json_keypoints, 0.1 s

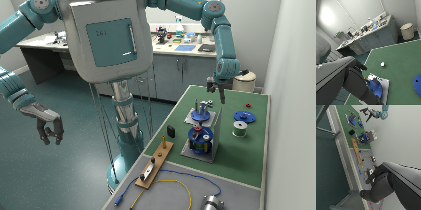R 459 -303 210, 31 -14 -94, 42 91 0, 12, tips 15 28 124, 15 65 126, 7 44 74. L 356 395 141, -4 10 -99, 100 6 -4, 71, tips 15 12 123, 15 -105 124, 7 -44 74. Base. Camera 1091 -105 656, -81 24 -53, 33 94 -9
{"right": {"points": [422.0, -285.8, 323.1, 452.7, -317.3, 210.3, 466.0, -288.7, 210.3], "thumb": [15.1, 28.1, 124.3], "index": [14.9, 65.5, 125.7], "middle": [6.7, 43.7, 73.7]}, "left": {"points": [361.7, 383.5, 260.6, 402.0, 398.0, 139.5, 310.8, 392.6, 143.1], "thumb": [15.1, 12.3, 123.0], "index": [14.8, -104.9, 123.9], "middle": [6.6, -43.5, 73.8]}, "base": [0.0, 0.0, 0.000]}

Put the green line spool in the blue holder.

{"right": {"points": [421.9, -285.6, 322.6, 452.6, -317.2, 209.9, 465.9, -288.5, 209.9], "thumb": [15.0, 28.2, 124.3], "index": [14.7, 65.3, 125.7], "middle": [6.6, 43.1, 73.2]}, "left": {"points": [373.2, 391.9, 260.0, 411.8, 408.3, 138.7, 323.1, 388.1, 141.9], "thumb": [15.2, 11.9, 123.0], "index": [14.8, -105.5, 123.9], "middle": [6.5, -42.8, 73.1]}, "base": [-0.1, 0.1, 0.000]}
